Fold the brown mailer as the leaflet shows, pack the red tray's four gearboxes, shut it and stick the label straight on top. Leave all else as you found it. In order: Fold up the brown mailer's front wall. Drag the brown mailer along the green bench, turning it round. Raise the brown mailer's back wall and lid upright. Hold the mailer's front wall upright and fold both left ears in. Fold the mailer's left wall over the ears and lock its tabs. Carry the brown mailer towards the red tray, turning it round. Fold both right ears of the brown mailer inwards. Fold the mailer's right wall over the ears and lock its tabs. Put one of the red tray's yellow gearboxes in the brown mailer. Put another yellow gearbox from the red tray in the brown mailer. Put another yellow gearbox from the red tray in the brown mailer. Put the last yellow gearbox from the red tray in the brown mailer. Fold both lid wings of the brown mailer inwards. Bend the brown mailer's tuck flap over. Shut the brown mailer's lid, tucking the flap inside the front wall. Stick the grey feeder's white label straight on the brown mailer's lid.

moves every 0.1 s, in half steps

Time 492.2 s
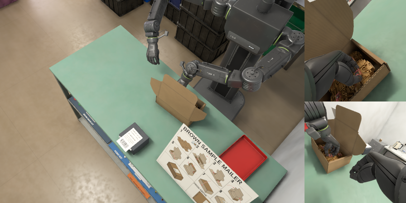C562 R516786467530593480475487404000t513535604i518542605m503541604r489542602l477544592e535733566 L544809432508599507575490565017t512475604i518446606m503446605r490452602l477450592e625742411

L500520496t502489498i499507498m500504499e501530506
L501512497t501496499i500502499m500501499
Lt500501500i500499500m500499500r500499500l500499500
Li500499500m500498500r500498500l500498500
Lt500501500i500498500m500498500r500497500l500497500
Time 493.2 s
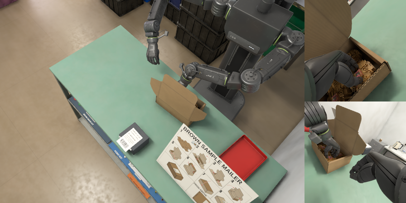C562 R516786467530593480475487404000t513535604i518542605m503541604r489542602l477544592e535733566 L544811431508599507575490565026t512480605i518441606m503442605r490447602l477445592e626746411

Ll500494500
Lt501499500
L503494501i500501500
L498464497e501498497
L498432492e504486491
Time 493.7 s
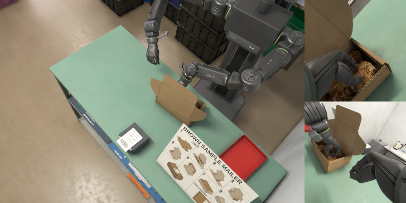C562 R516786467530593480475487404000t513535604i518542605m503541604r489542602l477544592e535733566 L543808431508599507575490565025t513479605i518442606m503442605r490442602l477439592e626746411

L505414485e512476481
L519414481e516454472
L528420481e521434469
Re498498497 L531428481e517418474
L521448488e511436484
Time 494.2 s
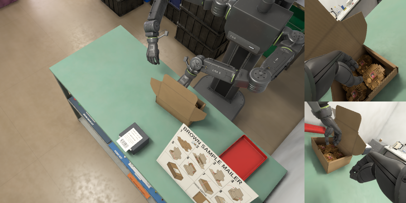C562 R516786467530593480475487404000t513535604i518542605m503541604r489542602l477544592e535733566 L547791427507600507575490565025t513479605i518442606m503442605r490442602l477439592e629735405

L512474493e504466495
hold
hold
hold
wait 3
Re501506497
